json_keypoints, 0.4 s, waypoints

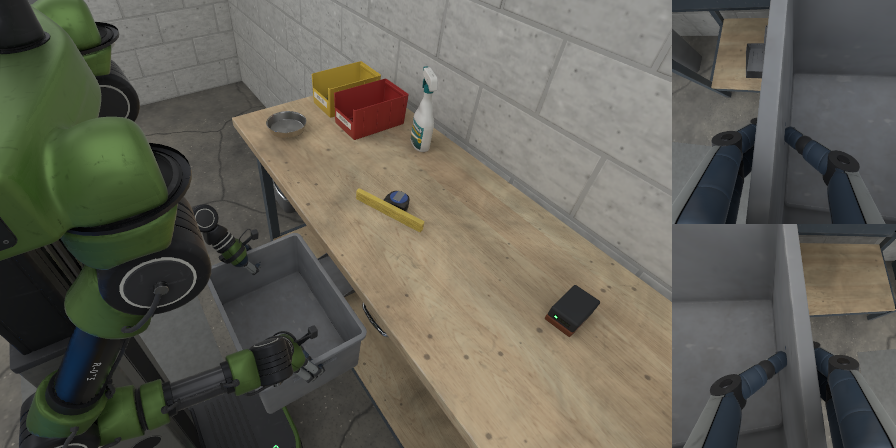R 291 -185 801, 47 -13 -87, -1 -99 14, 0, tips 0 -4 143, 12 10 147, -12 9 147. L 290 186 801, 46 12 -88, 0 -99 -14, 0, tips 0 7 145, 12 -7 146, -12 -6 146. Camera 110 -616 1759, 35 61 -71, 87 -50 0
{"right": {"points": [234.8, -170.4, 905.7, 291.4, -175.6, 799.5, 291.3, -195.4, 802.3], "thumb": [0.0, -3.7, 142.9], "index": [11.5, 10.2, 146.9], "middle": [-11.5, 8.7, 146.8]}, "left": {"points": [234.7, 171.0, 905.7, 290.4, 176.0, 799.1, 290.4, 195.8, 801.9], "thumb": [0.0, 7.1, 144.6], "index": [11.5, -7.1, 146.1], "middle": [-11.5, -5.9, 145.6]}}

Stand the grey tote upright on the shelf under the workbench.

{"right": {"points": [233.7, -170.5, 798.5, 290.1, -175.8, 692.3, 290.0, -195.6, 695.1], "thumb": [0.0, 21.5, 125.9], "index": [11.5, -15.1, 133.2], "middle": [-11.5, -11.4, 135.8]}, "left": {"points": [235.3, 171.3, 799.3, 291.3, 176.2, 692.8, 291.3, 196.1, 695.6], "thumb": [0.0, -19.9, 128.7], "index": [11.5, 17.8, 131.1], "middle": [-11.5, 14.9, 133.8]}}
